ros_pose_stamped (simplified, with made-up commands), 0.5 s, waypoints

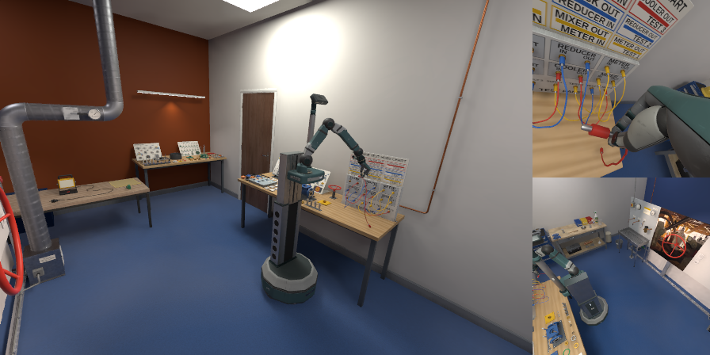R 364 428 1208, -11 -8 -99, 63 76 -13, 0, tips 13 36 126, 17 50 125, 6 45 63. Base. Camera 1263 -1440 1711, -73 62 -28, 63 77 5
pose: {position: {x: 0.3636, y: 0.4283, z: 1.2081}, orientation: {x: -0.340, y: -0.938, z: 0.058, w: 0.035}}
gripper: {position: 0.0000}
thumb: {thumb_x: 0.0134, thumb_y: 0.0355, thumb_z: 0.1256}
index: {index_x: 0.0166, index_y: 0.0502, index_z: 0.1253}
middle: {middle_x: 0.0060, middle_y: 0.0449, middle_z: 0.0632}
base: {forward: 0.0000, left: 0.0000, turn_left: 0.000}

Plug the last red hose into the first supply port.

pose: {position: {x: 0.2800, y: 0.4147, z: 1.1434}, orientation: {x: -0.313, y: -0.941, z: 0.110, w: 0.064}}
thumb: {thumb_x: 0.0169, thumb_y: 0.0573, thumb_z: 0.1180}
index: {index_x: 0.0203, index_y: 0.0317, index_z: 0.1168}
middle: {middle_x: 0.0060, middle_y: 0.0445, middle_z: 0.0634}
base: {forward: 0.0006, left: 0.0000, turn_left: 0.000}
